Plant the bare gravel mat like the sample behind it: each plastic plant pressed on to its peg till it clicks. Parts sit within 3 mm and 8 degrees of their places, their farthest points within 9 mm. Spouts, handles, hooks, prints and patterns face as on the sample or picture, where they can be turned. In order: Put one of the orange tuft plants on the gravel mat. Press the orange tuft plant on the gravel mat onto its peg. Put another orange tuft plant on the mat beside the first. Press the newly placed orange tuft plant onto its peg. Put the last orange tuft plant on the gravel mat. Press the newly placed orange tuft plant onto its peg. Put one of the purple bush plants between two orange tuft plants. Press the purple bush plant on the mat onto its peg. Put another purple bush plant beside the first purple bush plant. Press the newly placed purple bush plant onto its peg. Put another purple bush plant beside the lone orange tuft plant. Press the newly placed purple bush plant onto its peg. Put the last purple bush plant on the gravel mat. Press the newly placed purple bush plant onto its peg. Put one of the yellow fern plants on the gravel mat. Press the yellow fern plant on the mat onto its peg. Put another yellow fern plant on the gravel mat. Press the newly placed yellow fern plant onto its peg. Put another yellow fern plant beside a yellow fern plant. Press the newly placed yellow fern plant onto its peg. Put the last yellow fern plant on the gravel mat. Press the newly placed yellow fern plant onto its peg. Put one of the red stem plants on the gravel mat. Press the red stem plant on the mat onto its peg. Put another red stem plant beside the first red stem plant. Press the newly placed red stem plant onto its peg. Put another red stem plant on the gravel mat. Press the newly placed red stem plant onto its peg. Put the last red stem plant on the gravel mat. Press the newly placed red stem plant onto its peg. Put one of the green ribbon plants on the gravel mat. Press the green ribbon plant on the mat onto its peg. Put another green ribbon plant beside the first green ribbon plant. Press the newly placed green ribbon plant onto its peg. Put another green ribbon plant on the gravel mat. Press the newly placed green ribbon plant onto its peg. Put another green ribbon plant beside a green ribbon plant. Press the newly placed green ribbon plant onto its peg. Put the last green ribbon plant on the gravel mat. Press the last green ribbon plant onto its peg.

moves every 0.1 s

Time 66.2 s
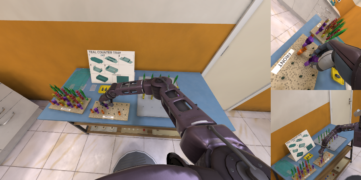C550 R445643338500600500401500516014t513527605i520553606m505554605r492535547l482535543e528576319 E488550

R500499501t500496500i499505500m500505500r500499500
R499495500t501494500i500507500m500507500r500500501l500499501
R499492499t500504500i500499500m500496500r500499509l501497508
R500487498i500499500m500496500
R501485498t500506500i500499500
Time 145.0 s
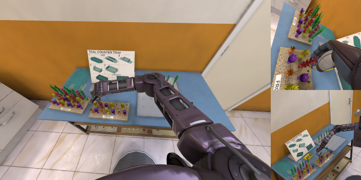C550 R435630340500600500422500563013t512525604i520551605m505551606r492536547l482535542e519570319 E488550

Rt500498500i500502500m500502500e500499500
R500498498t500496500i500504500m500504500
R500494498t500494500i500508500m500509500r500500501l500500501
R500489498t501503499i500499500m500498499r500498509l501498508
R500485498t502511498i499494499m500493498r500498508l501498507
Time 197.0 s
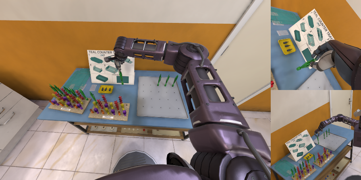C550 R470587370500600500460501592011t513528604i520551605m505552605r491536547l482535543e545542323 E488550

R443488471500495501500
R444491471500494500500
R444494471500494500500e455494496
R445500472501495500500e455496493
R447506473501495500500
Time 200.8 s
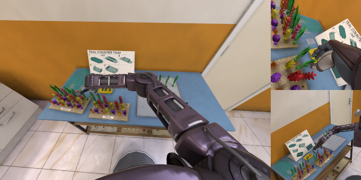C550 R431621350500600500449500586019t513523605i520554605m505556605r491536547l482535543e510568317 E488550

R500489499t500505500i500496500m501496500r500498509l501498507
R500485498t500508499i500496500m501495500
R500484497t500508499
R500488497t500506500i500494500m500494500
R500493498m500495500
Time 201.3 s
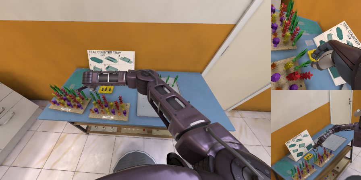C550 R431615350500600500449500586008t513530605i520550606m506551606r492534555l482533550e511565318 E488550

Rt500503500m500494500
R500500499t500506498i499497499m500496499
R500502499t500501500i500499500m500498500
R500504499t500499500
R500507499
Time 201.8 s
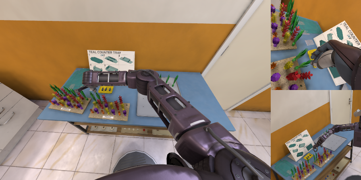C550 R431616350500600500449500586002t513532605i520547606m506547606r492534556l482533550e511565318 E488550

R499509498t500499500
R499512498
R500515499500500499500m500503501
R500515499m500504502
hold
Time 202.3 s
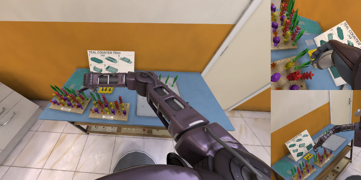C549 R431618351499600501449499586000t512533604i520547606m505545603r492534556l482533550e509567319 E488550

Rm500504503
R500514501
Rm500505504
Rt501498501
R501510501
R501503501t501497501m501505505
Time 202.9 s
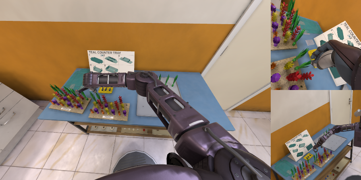C549 R431618350500600501448499586000t512533604i520547606m505545603r492534556l482533550e509567319 E488550

R501495501t501483501i500513500m501520505
R503487501t501481501m501524504e504488504
R512479505500501500500t500487500m500524502
R526473510500503500500t500497499m500504498
R540474516500504500500m500494498
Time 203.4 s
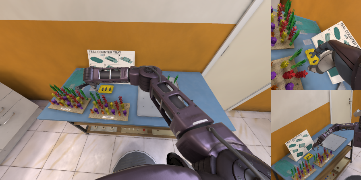C550 R436610352500600500450500587034t513517605i520559606m506568607r492534556l482533550e515561320 E488550

R550479520500505500500m500491498
R555484522500506500500t499501500
R556488522500506500500e550491505
R556492523500506500500e549492502
R557494524500506500500
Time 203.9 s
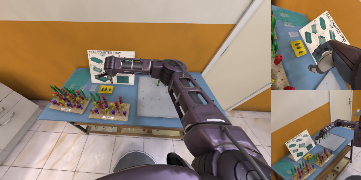C550 R462603362500600500458499591028t512519604i520560606m506560605r492534556l482533550e538557323 E488550

R557496523500506500500
R557496524500506499500
R556499523500506499500
R557500523500506499500e537499491
R557501523500506500500e537497489
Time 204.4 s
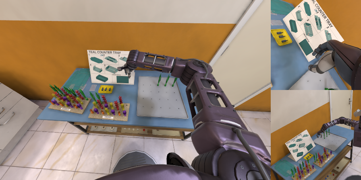C550 R490602374500600500468500595028t512519604i520560606m506560605r492534556l482533550e558557320 E488550

R558502524500506500500
R557503524500506500500
R556504523500506500500
R556506523500506500500
R557507523500506499500
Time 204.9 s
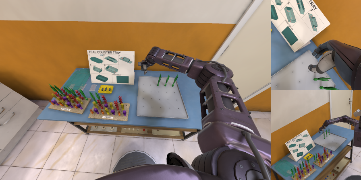C550 R518604386499600500477500597028t512519604i520560606m506560605r492534556l482533550e571557315 E488550

R557508523500506499500e515501491
R555510523500506500500e510500494
R552512521501505500500e506505497
R547513519501505500500e502507499
R539514516501504499500
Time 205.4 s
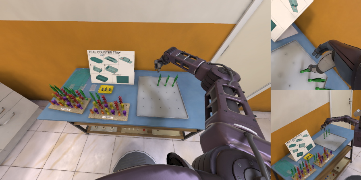C550 R544609397499600500486500599028t512519604i520560606m506560605r492534556l482533550e576559312 E488550

R530515512500504499500
R519514508
R510513503
R504509501
hold
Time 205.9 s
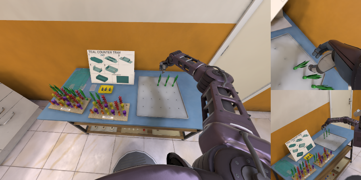C550 R554616401500600499490501599028t512519604i520560606m506560605r492534556l482533550e573562313 E488550

hold
hold
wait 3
R498499498
hold
hold
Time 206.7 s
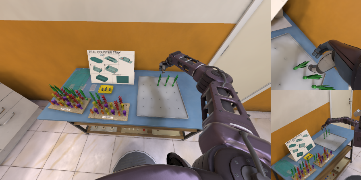C550 R554616401500600500490500599028t512519604i520560606m506560605r492534556l482533550e573562313 E488550

hold
R499507499
R499515499
R498519499
R499516499t500504500i500494500m500495500
R499511499
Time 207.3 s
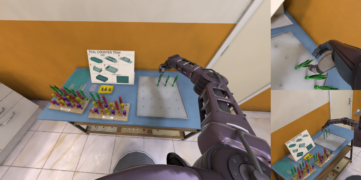C550 R553623401500600499489501599027t512519604i520559606m506559605r492534556l482533550e571566314 E488550

R499506499t500504500i500494500m500495500
R499502498t500504500i500495500m500495500
R499500498t500504500m500496500
Rt500504500
R499498499t501504499i499497499m500498499
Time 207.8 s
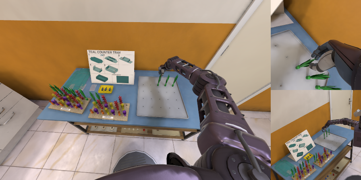C550 R553624401500600500490500599016t512524605i521552606m506553606r492534556l482533550e571567314 E488550

R499492499t501509497i499495498m499496498r500500498l500500498
R497484498t501513496i498493497m499494497
R489477493501498500500r500500497
R478476487500496500500t501512496i499493498m500493497l501500498
R464477480500494500500m500494498r500500498
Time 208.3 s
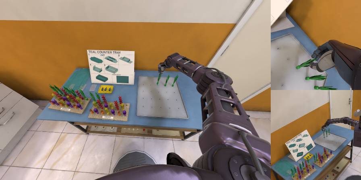C550 R550617399500600500487500599012t513526604i520550605m505551605r492534553l482533548e574563313 E488550

R453480475500493500500r500500498l501500498e507488498
R447484472500491500500t500511497r500500498l500500498e503490500
R445487470500490500500e499492502
R445490470500490501500r500500498l500500498
R445491470499491501500
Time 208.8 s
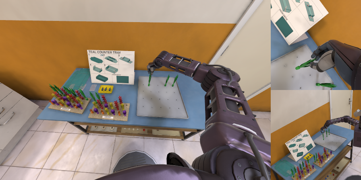C550 R525610386500600501473499596011t513527604i520550605m505551605r492534550l482533545e576559313 E488550

R444493470499491500500
R445495470500491500500r500501498l500501499
R445496470500490500500
R444497470500490500500e477500510
R445498471500490500500e473499511
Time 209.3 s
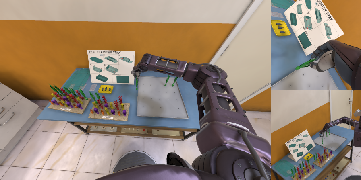C550 R499608373500600500458500591011t513527604i520550605m505551605r492534548l482534543e567560317 E488550

R444499470500490500500e470499511
R445501470499491500500e468501510
R444502470499491501500e465503509
R445504471500491501500
R446507471500490500500
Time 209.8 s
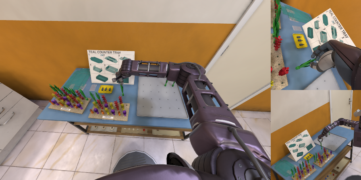C550 R472609359500600500445500583011t513527604i520549605m505551605r492534548l482534543e551560322 E488550

R452509474500491500500
R458511477500493500500
R467513481500494500500
R475515486500496500500
R485514492e487505499
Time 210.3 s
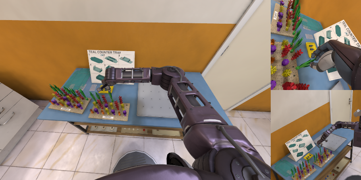C550 R453615349501600499435501576011t513527604i520550605m505551605r492534548l482534543e536565323 E488550

R493512496e495503499
R499507498e500503499
hold
hold
Rt499512496r500501499l500501499
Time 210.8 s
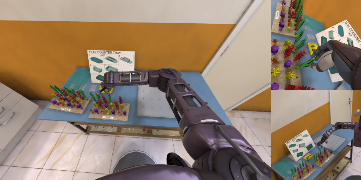C550 R452618348500600500435500576012t512526604i520550605m505551605r492534548l482534543e534567322 E488550

hold
R499500498
R498501498
R497504498
R498507498
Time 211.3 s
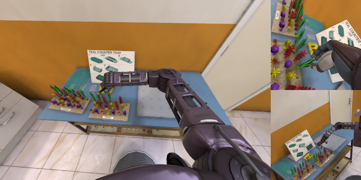C550 R451619348500600500435500576013t511525604i520550605m505552605r492535547l482535542e534567322 E488550

R499508498
Rt502513496r499501500
hold
hold
hold
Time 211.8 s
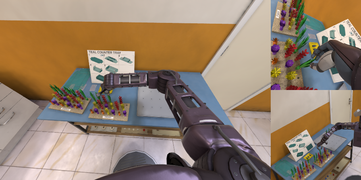C550 R451621348500600500435500576013t512525604i520550605m505552605r491536547l482535542e533569322 E488550

hold
R500500500
hold
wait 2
R500501498t501510498i499496499m500495498
Rt500503499i500498499m500498499
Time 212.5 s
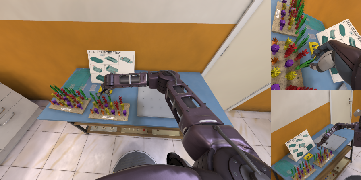C550 R451621348500600500435500576013t512525604i520550605m505552605r491536547l482535542e534569322 E488550

R501501498t500499500i500501500m500501500
R501498499t500497500i500503500m500503500
R501494499t500495500i500505500m500505500
R500489499t501503500i499499500m500499500r501498508l501498508
R499485497t502509499i499495499m500495499l501498507
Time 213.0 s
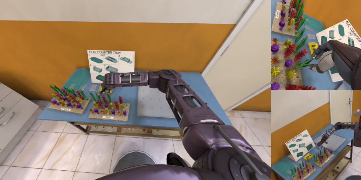C550 R452619348500600500435500576018t512523604i520553605m505555605r492534551l482534546e534568322 E488550

R499484496t502515497i499491498m500491498r500499504l500499503
R499488497t501505500i500495500m500495500r500500503l500500502
R500494498t500501501m500497501
Rt499499502m500499501
Rt499500500
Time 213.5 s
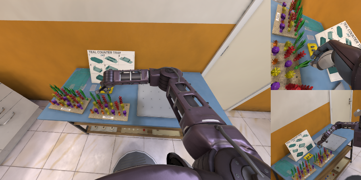C550 R452615347500600500435500576004t513531605i520547605m505547605r492534555l482533550e535566322 E488550

R499502499t501507498i499496499m500496498r500500499l500500499
R499504499t500501500i500501500m500499500r499500500l500499500
R499507499i500501500
R499509499r500500501l500500501
R500512499m500501500
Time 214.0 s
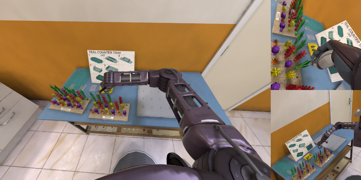C550 R452617348500600500435500576001t512532604i520547605m505544604r491534556l482533550e534567322 E488550

R500515498
R500515498m501504502
Rm501504503
hold
R500514499499499499500
Rt501498501i500499500m500504504
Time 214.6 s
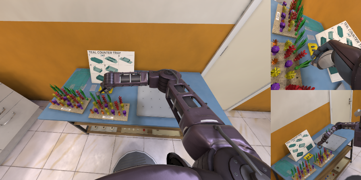C549 R451618348499600501435499576000t512533604i520547605m505545603r492534556l482533550e534568323 E488550

R500514500499500499500
Rt501497501m500505505
R500510500m501506505
R500503500m501507505e501496501
R501496501t501484500i500512500m501522504
R503487501t501481500i500513500m501526503
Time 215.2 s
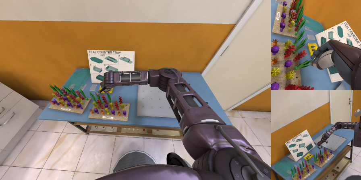C550 R452617348500600500434500576006t513529605i520548605m505547605r492534556l482533550e535566323 E488550

R511479504500502500500t500487500m500525502
R524474509500504500500t500497500m499504499
R538474516500507500500m499493498
R548478520500508500500t500503500
R553484523500509500500m500494499e544489495
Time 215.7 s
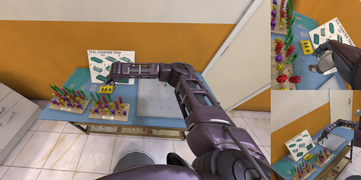C550 R465606353500600500441500580030t513518605i520559605m505562606r492534556l482533550e546560323 E488550

R554489524500509500500e542490493
R555492524500510500500e540490491
R556494524500510499500e538495489
R556495524500510499500e537496487
R555497524500509500500
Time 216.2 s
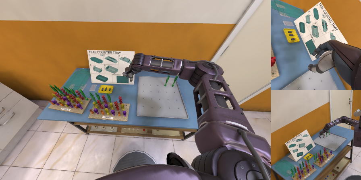C550 R492602365500600500454500589028t513519605i520559605m505559606r492534556l482533550e566557318 E488550

R555499524500509500500
R556500524500509500500
R556501524500510499500
R555502524500510499500
R555503524500510499500e518498488
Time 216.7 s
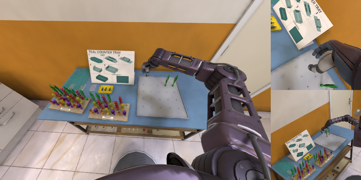C550 R520602377500600500469500595028t513519605i520559605m505559606r492534556l482533550e578557311 E488550

R556504524501510500500e517498488
R556505524501509500500
R556507524500509500500
R554508524500509499500
R554510523500510499500
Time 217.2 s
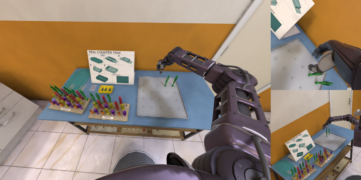C550 R547606389500600499484501599028t513519605i520559605m505559606r492534556l482533550e583558307 E488550

R551512522501509499500
R545513519501508500500
R537515516501507500500
R529515512501505500500
R518515508500503499500
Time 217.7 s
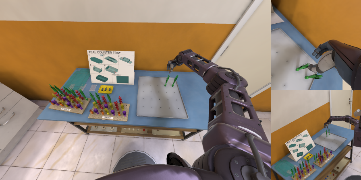C550 R568613398499600500496500600028t513519605i520559605m505559606r492534556l482533550e580562309 E488550

R510512504500502499500
R503508501
R500504499
hold
hold
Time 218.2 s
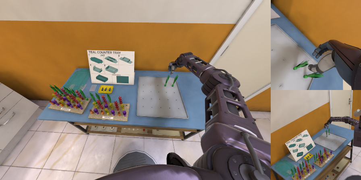C550 R571617400500600500498500600028t513519605i520559605m505559606r492534556l482533550e578564310 E488550

hold
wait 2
R499498498
hold
R499498499
hold
